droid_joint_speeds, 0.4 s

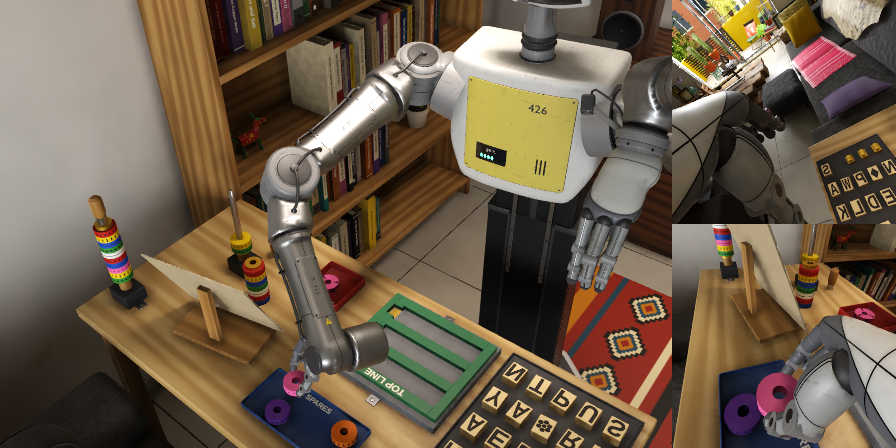R joints 80 29 -104 68 -104 97 21, 631 -230 886, 39 -31 -87, -67 -74 -3, 28, tips 13 18 134, 16 77 135, 7 47 69, -11 45 61. L joints 76 78 -28 118 -94 102 -125, 500 247 1339, 0 0 -100, -100 0 0, 104, tips 9 10 133, 25 -112 135, 6 -113 135, -11 -113 131. Torso joints 812. Base. Camera 1267 375 1990, -62 -46 -63, -55 83 -7

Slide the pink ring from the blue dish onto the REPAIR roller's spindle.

[0.13, 0.57, -0.04, 0.95, 0.03, 0.08, 0.36, 0.88, 0.000, 0.000, 0.000, 0.000, 0.000, 0.000, 0.000, 0.003, -0.002, 0.000, 0.004, -0.002, 0.00, 0.00, 0.00, 0.00, 0.00, 0.00, 0.00, 0.00, 0.000, 0.000, 0.000, 0.000, 0.000, 0.000, 0.000, 0.000, 0.000, 0.000, 0.000, 0.000, 0.000, 0.000, 0.000, 0.000]
